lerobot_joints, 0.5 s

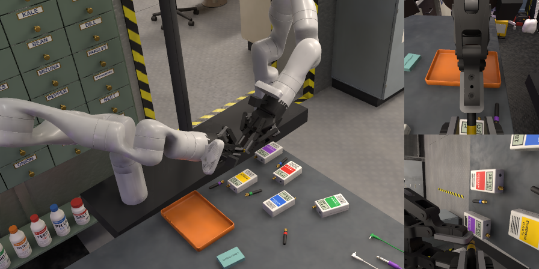R joints -65 53 -90 113 1 47 164, 410 -167 143, 0 82 -57, 0 -57 -82, 8. L joints 10 25 -26 108 -69 38 113, 410 -114 136, 0 -82 -57, -100 0 0, 24. Camera 1182 -837 971, -65 47 -60, 65 76 -10
{"right_j1.pos": -64.7, "right_j2.pos": 53.4, "right_j3.pos": -90.1, "right_j4.pos": 112.6, "right_j5.pos": 0.9, "right_j6.pos": 47.0, "right_j7.pos": 164.5, "right_grip.pos": 9, "left_j1.pos": 9.5, "left_j2.pos": 25.1, "left_j3.pos": -25.6, "left_j4.pos": 107.9, "left_j5.pos": -68.8, "left_j6.pos": 38.2, "left_j7.pos": 112.7, "left_grip.pos": 28}

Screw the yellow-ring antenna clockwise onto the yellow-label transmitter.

{"right_j1.pos": -67.7, "right_j2.pos": 55.0, "right_j3.pos": -94.7, "right_j4.pos": 109.7, "right_j5.pos": 5.6, "right_j6.pos": 53.0, "right_j7.pos": 159.6, "right_grip.pos": 0, "left_j1.pos": 8.4, "left_j2.pos": 24.7, "left_j3.pos": -25.4, "left_j4.pos": 109.0, "left_j5.pos": -68.7, "left_j6.pos": 38.9, "left_j7.pos": 113.7, "left_grip.pos": 75}
